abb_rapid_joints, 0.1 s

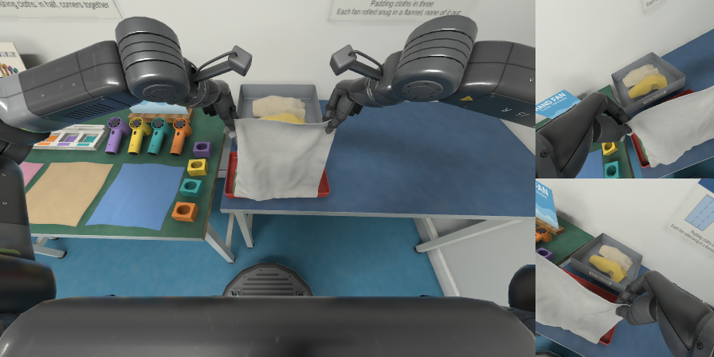R joints 103 56 -87 127 -110 75 -101, 432 -147 1071, 0 21 -98, 100 1 0, 0, tips 16 36 126, 24 48 125, 7 49 127, -10 43 56, -22 42 51. L joints 91 42 -73 125 64 -88 85, 431 85 1071, 0 -21 -98, -100 -1 0, 0, tips 15 -44 125, 25 -48 125, 6 -49 125, -10 -43 56, -22 -42 51. Torso joints 301. Base. Head 0 55. Camera 80 0 1378, 54 0 -84, 0 -100 0
T_ROB_R: MoveAbsJ [103.4,55.6,-86.5,127.0,-109.6,75.3,-101.4], vmax, fine, tool0;
T_ROB_R: g_MoveTo 0.0;
T_ROB_R: Set_thumb [15.6,36.2,125.5];
T_ROB_R: Set_index [24.0,48.4,124.7];
T_ROB_R: Set_middle [7.0,49.3,126.6];
T_ROB_R: Set_ring [-10.5,42.6,55.9];
T_ROB_R: Set_little [-21.9,41.5,50.9];
T_ROB_L: MoveAbsJ [91.4,42.3,-73.0,125.3,63.5,-88.3,84.6], vmax, fine, tool0;
T_ROB_L: g_MoveTo 0.0;
T_ROB_L: Set_thumb [14.6,-43.8,124.7];
T_ROB_L: Set_index [25.2,-48.4,125.2];
T_ROB_L: Set_middle [6.2,-49.2,125.0];
T_ROB_L: Set_ring [-10.4,-42.9,55.8];
T_ROB_L: Set_little [-22.0,-41.8,50.9];
Set_torso [300.6];
Set_base [0.0,0.0,0.0];
Set_head [0.1,55.1];

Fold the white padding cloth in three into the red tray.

T_ROB_R: MoveAbsJ [102.5,54.6,-86.9,124.6,-110.5,74.2,-102.7], vmax, fine, tool0;
T_ROB_R: Set_thumb [20.2,78.9,102.5];
T_ROB_R: Set_index [17.9,31.6,115.4];
T_ROB_R: Set_middle [3.4,28.9,112.5];
T_ROB_R: Set_ring [-10.7,42.6,56.1];
T_ROB_R: Set_little [-21.5,41.5,50.9];
T_ROB_L: MoveAbsJ [90.7,41.9,-73.4,123.0,62.5,-87.0,83.0], vmax, fine, tool0;
T_ROB_L: Set_thumb [20.6,-83.2,102.0];
T_ROB_L: Set_index [17.2,-30.6,116.3];
T_ROB_L: Set_middle [4.3,-31.9,113.6];
T_ROB_L: Set_ring [-10.6,-42.6,55.8];
T_ROB_L: Set_little [-21.5,-41.7,51.1];
Set_base [0.0,-0.2,0.0];
Set_head [0.1,54.9];
